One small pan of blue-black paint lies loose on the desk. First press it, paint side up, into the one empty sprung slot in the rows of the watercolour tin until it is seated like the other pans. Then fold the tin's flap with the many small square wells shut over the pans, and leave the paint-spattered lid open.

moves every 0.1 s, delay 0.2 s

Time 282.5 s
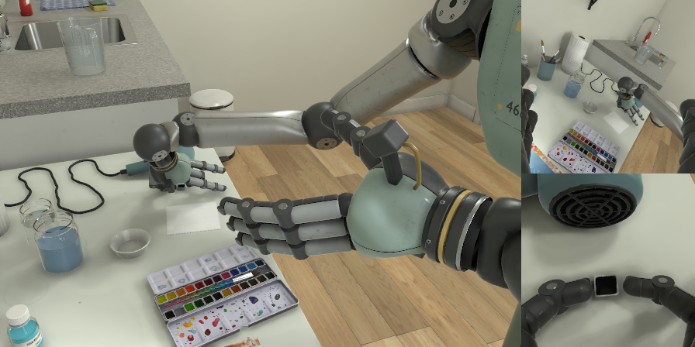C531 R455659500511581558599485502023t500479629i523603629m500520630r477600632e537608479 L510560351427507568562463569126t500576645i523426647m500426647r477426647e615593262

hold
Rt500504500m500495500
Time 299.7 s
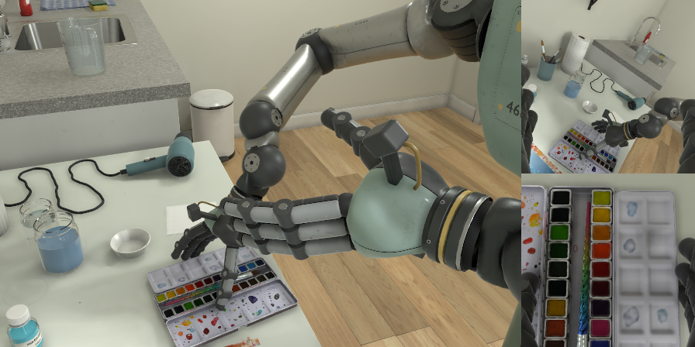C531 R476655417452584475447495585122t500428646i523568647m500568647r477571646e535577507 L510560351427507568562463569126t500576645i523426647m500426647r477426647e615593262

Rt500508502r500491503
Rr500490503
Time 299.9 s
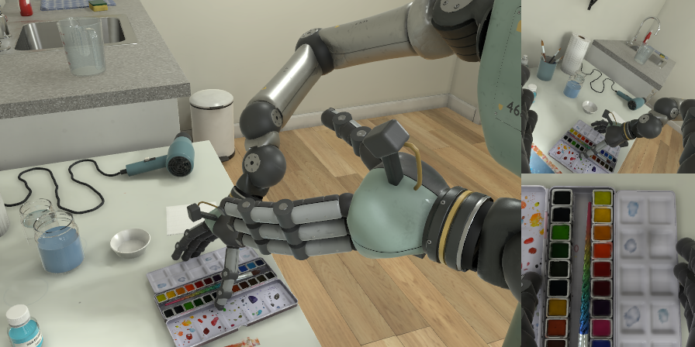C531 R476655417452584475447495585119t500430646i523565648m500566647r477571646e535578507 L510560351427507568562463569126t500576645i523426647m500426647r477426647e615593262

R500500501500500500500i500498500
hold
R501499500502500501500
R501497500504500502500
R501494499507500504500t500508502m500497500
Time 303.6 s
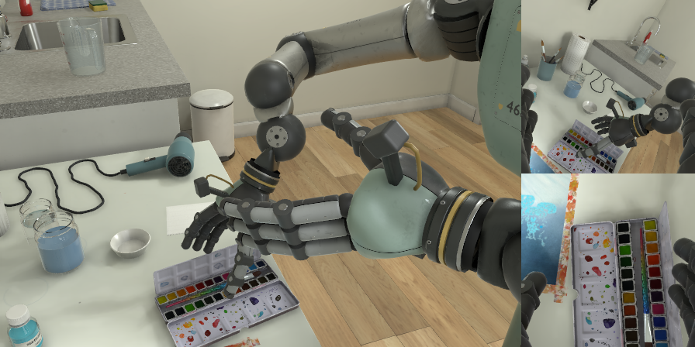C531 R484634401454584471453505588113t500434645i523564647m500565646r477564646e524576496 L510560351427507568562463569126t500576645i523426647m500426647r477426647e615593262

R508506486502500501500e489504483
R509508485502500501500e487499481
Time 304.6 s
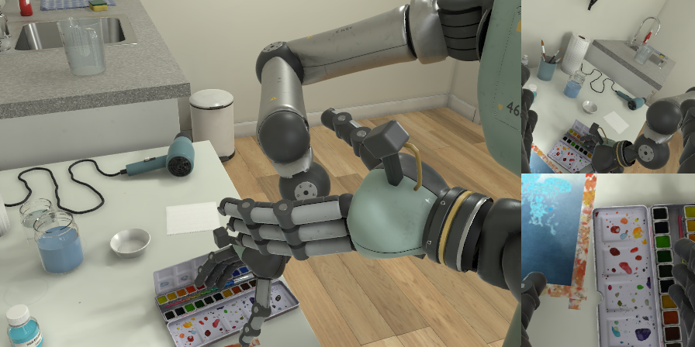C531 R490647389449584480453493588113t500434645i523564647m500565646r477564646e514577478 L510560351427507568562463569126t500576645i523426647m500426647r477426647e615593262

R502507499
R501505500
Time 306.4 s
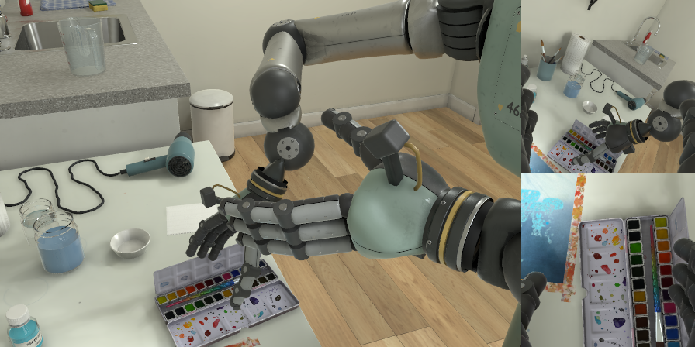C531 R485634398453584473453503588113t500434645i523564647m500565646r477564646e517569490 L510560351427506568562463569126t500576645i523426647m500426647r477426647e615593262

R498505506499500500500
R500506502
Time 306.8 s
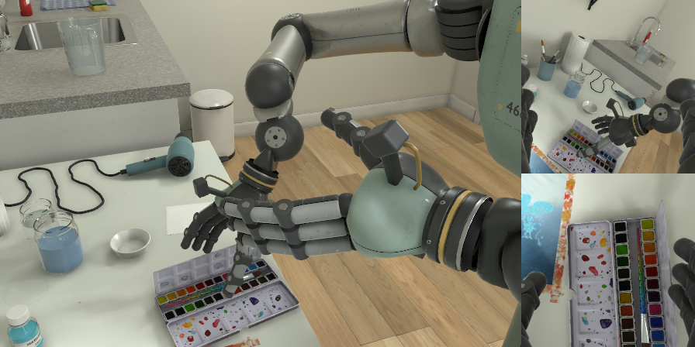C531 R483635402454584471453505588113t500434645i523564647m500565646r477564646e522568497 L510560351427507568562463569126t500576645i523426647m500426647r477426647e615593262

Rr500500501
hold
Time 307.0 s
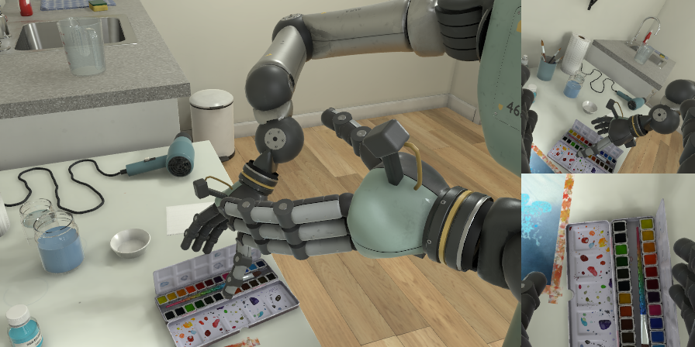C531 R483635402454584471453505588113t500434645i523564647m500565646r477565646e522568498 L510559351427506568562463569126t500576645i523426647m500426647r477426647e615593262

Rr500499501
hold
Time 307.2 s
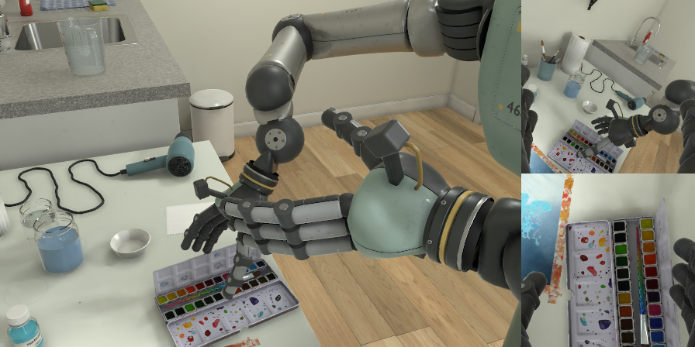C531 R483635402454584471453504588113t500434645i523564647m500565646r477566646e522568498 L510560351427506568562463569126t500576645i523426647m500426647r477426647e615593262

Rr500497501
hold
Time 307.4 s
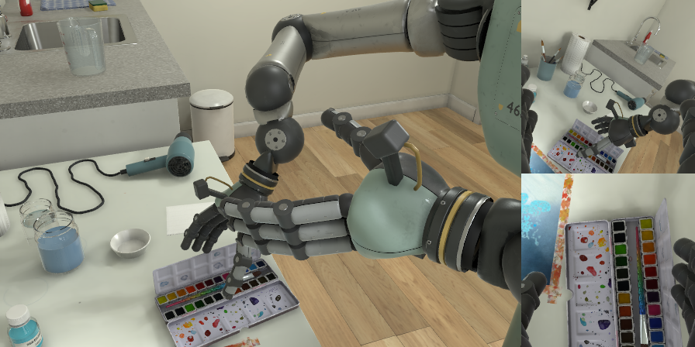C531 R483635402454584471453504588113t500434645i523564647m500565646r477567646e522568497 L510560351427507568562463569126t500576645i523426647m500426647r477426647e615593262

R503501497r500496501
R505502493
R506503490500500500500r500496501
R507505489501500500500
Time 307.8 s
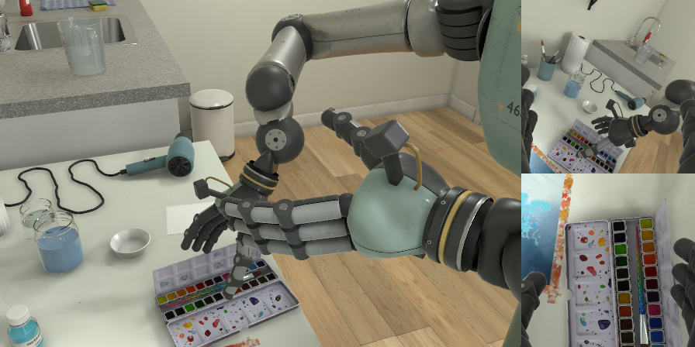C531 R483635402454584471453504588113t500434645i523564647m500565646r477566646e521568497 L510560351427507568562463569126t500576645i523426647m500426647r477426647e615593262

R508507487501500500500
R508509487501500501500
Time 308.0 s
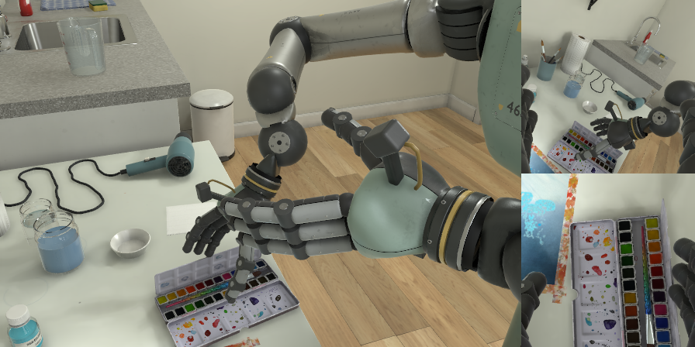C531 R484636400453584472453503588113t500434645i523564647m500565646r477564647e520569495 L510560351427506568562463569126t500576645i523426647m500426647r477426647e615593262

R508511487502500501500r500502500
R508512488503500502500r500502500
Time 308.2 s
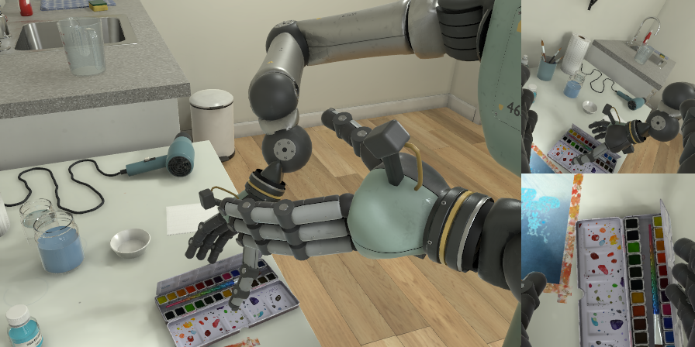C531 R486637397453584473453502588113t500434645i523564647m500565646r477561647e518570491 L510560351427506568562463569126t500576645i523426647m500426647r477426647e615593262

R507513489504500503500
R506515491504500502500r500502500
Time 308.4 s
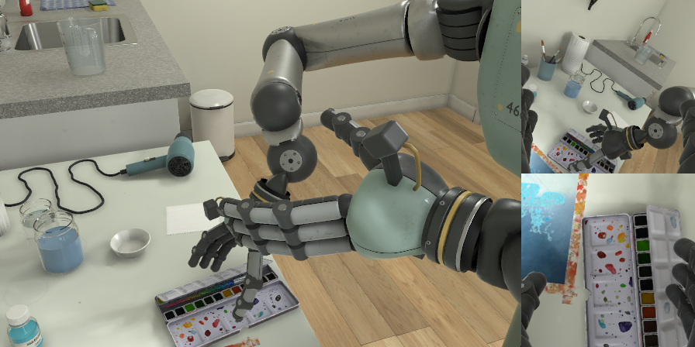C531 R487640394453584474453501588113t500434645i523564647m500565646r477562647e517572487 L510560351427507568562463569126t500576645i523426647m500426647r477426647e615593262

R505515492503500502500
R504514494503500502500
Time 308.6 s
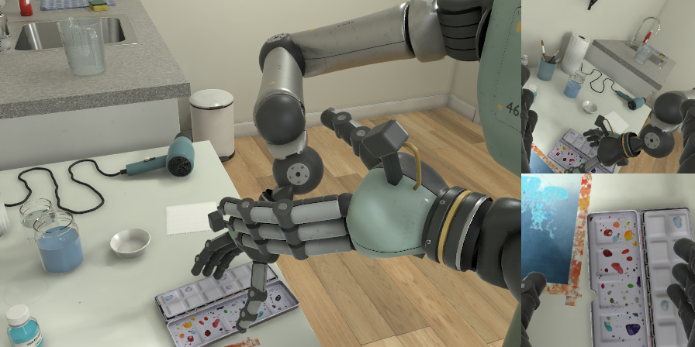C531 R489643392451584477453497588113t500434645i523564647m500565646r477563647e515575483 L510560351427507568562463569126t500576645i523426647m500426647r477426647e615593262

R503511497
R502508499502500501500
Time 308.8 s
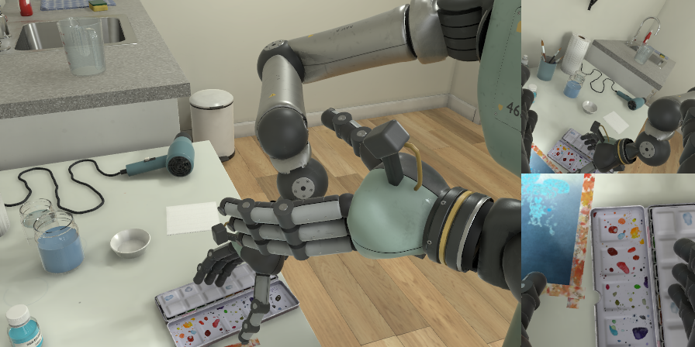C531 R489646390450584479453494588113t500434645i523564647m500565646r477564647e514577479 L510560351427507568562463569126t500576645i523426647m500426647r477426647e615593262

R502507499
R502505499
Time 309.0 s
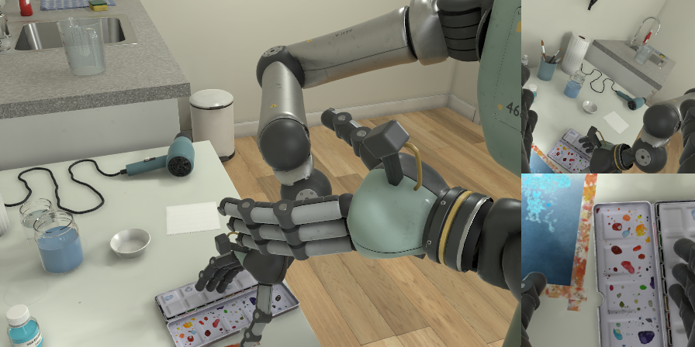C531 R490649389449584480453492588113t500434645i523564647m500565646r477565647e514578477 L510560351427507568562463569126t500576645i523426647m500426647r477426647e615593262

hold
Rr500499500
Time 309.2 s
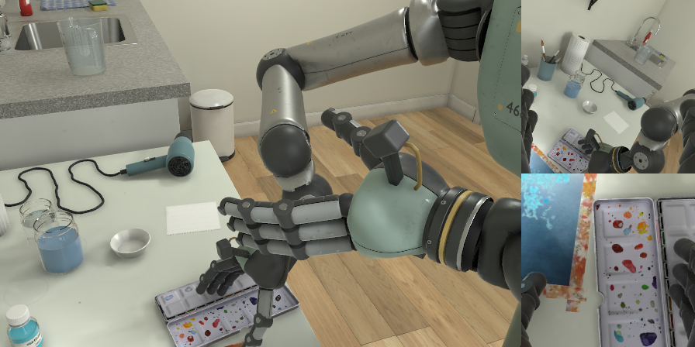C531 R490651389449584481453491588113t500434645i523564647m500565646r477565647e514579476 L510560351427507568562463569126t500576645i523426647m500426647r477426647e615593262

R501501501
hold
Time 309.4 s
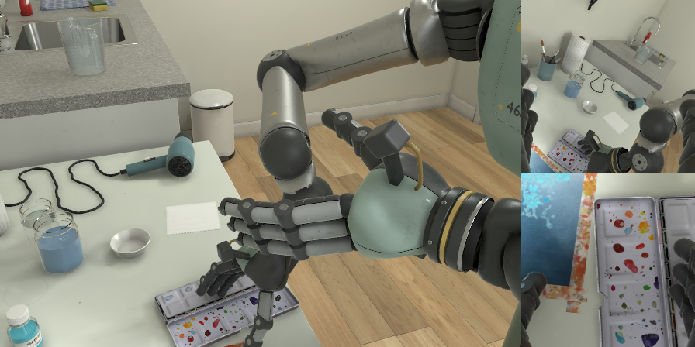C531 R490651389448584481453490588113t500434645i523564647m500565646r477565647e514580475 L510560351427506568562463569126t500576645i523426647m500426647r477426647e615593262

R501500501r500498500
R501497501
R501493501
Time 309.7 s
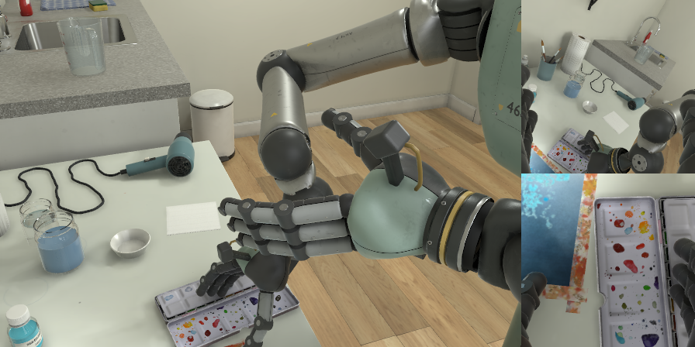C531 R490651389448584482453490588113t500434645i523564647m500565646r477565647e514580475 L510560351427506568562463569126t500576645i523426647m500426647r477426647e615593262

R502483502e492482498
R505473504r500501500e486467496
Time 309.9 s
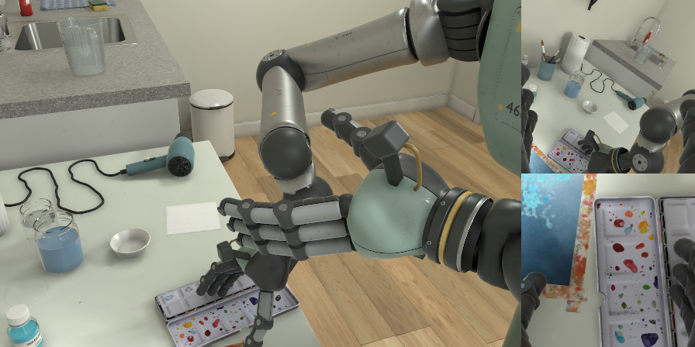C531 R490651389449584482453490588113t500434645i523564647m500565646r477564647e514580475 L510560351427507568562463569126t500576645i523426647m500426647r477426647e615593262

R510466511e485457500
R515463519e488450504
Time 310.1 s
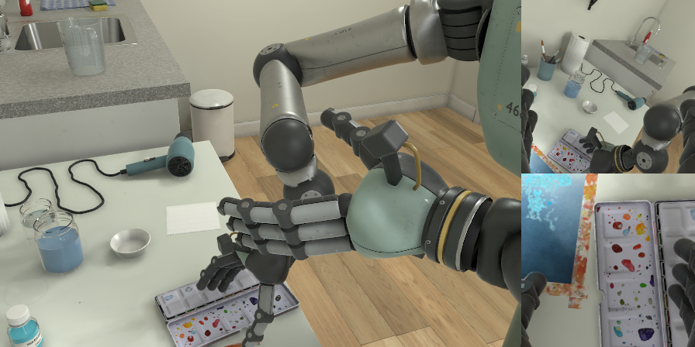C531 R491646389449584481453491588113t500434645i523564647m500565646r477564647e513577475 L510560351427507568562463569126t500576645i523426647m500426647r477426647e615593262

R517463524e492447508
R518463525e497446509
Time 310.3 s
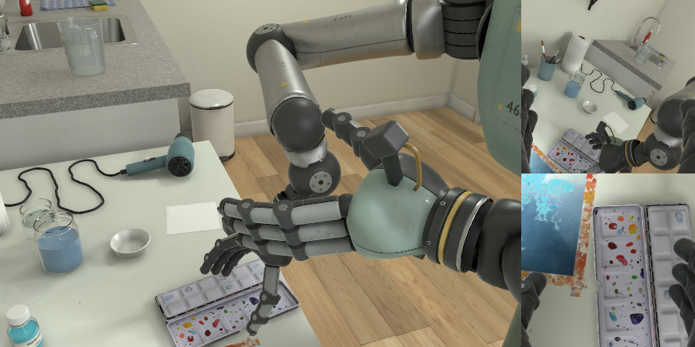C531 R493639392448583481453491588113t500434645i523564647m500565646r477565647e509567475 L510560351427506568562463569126t500576645i523426647m500426647r477426647e615593262

R515472520e501457509 Le499501500
R510481514e502470505
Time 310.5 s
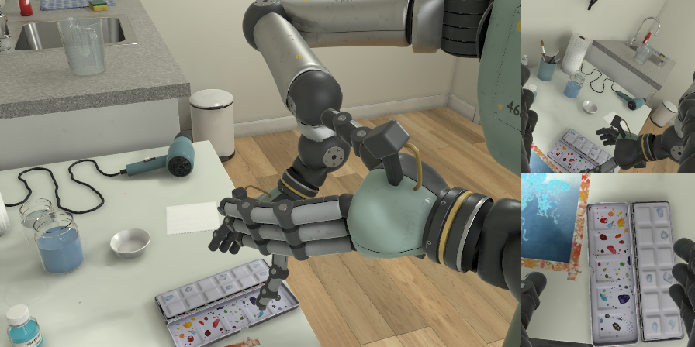C531 R496631397448583481453491588113t500434645i523564647m500565646r477565647e508556476 L510560351427506568562463569126t500576645i523426647m500426647r477426647e615593262

R505491507e502484502
Le499499500
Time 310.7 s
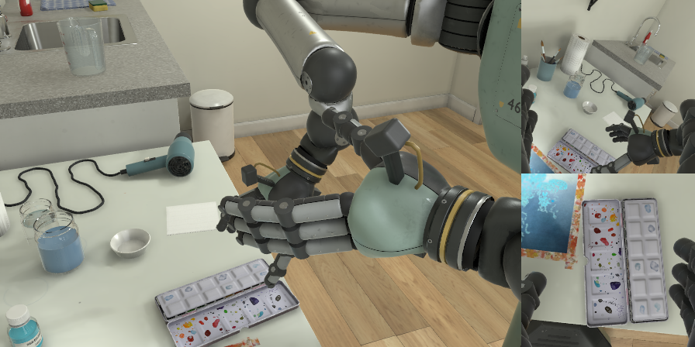C531 R499626401448583481453491588113t500434645i523564647m500565646r477565647e508546478 L511560351427506568562463569126t500576645i523426647m500426647r477426647e615592263

hold
hold
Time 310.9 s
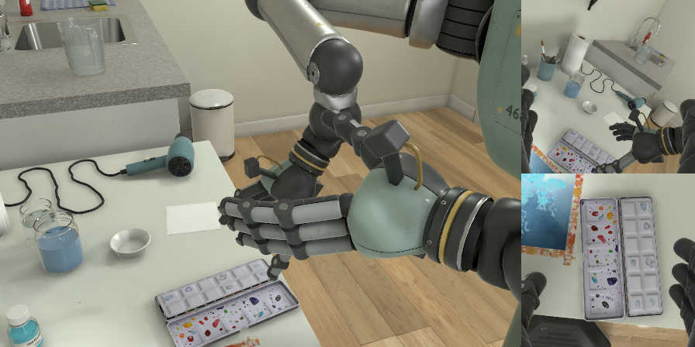C531 R500624403448584481453491588113t500434645i523564647m500565646r477565647e509542479 L510560351427506568562463569126t500576645i523426647m500426647r477426647e614594262

hold
hold
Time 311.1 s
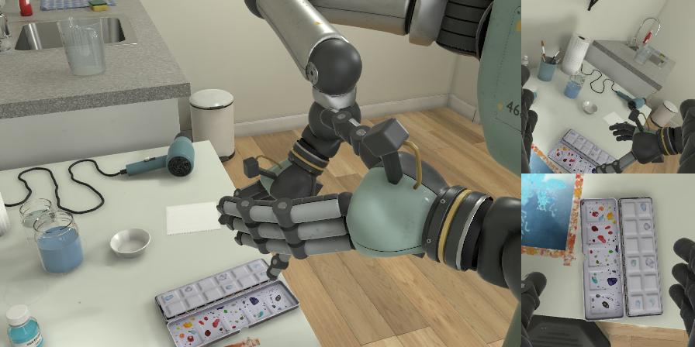C531 R500624402449584481453491588113t500434645i523564647m500565646r477565647e508541478 L510560351427507568562463569126t500576645i523426647m500426647r477426647e615593262

hold
hold
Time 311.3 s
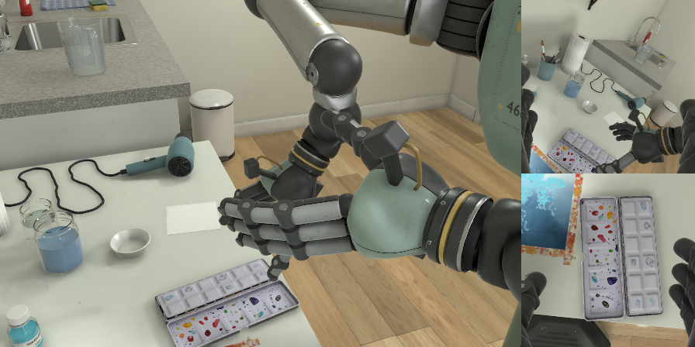C531 R500624402449584481453491588113t500434645i523564647m500565646r477565647e508541478 L510560351427507568562463569126t500576645i523426647m500426647r477426647e615593262

hold
hold
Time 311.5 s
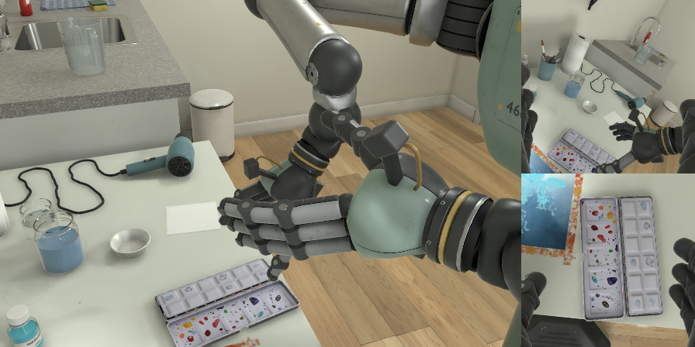C531 R500624402449584481453491588113t500434645i523564647m500565646r477565647e508541478 L510560351427507568562463569126t500576645i523426647m500426647r477426647e615593262

hold
hold
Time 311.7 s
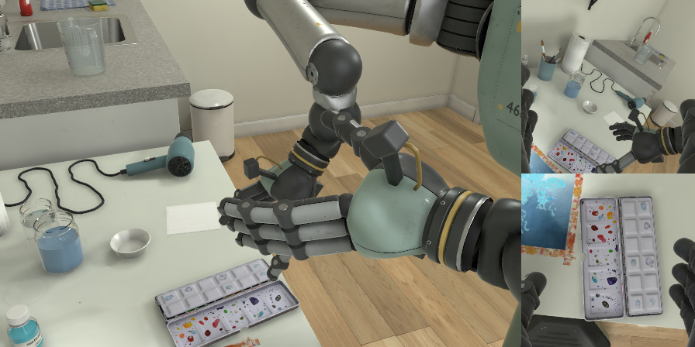C531 R500624402449584481453491588113t500434645i523564647m500565646r477565647e508541478 L510560351427507568562463569126t500576645i523426647m500426647r477426647e615593262

hold
hold
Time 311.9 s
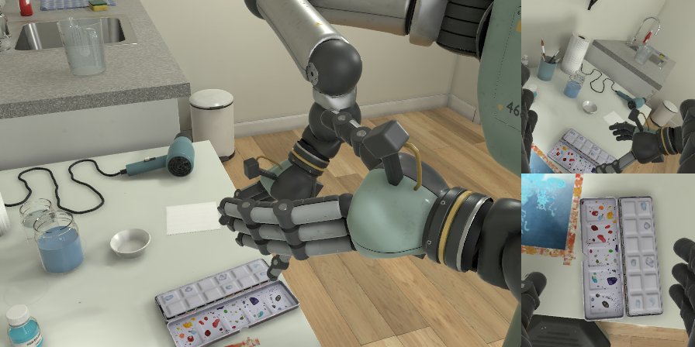C531 R500624402449584481453491588113t500434645i523564647m500565646r477565647e508541478 L510560351427507568562463569126t500576645i523426647m500426647r477426647e615593262

done
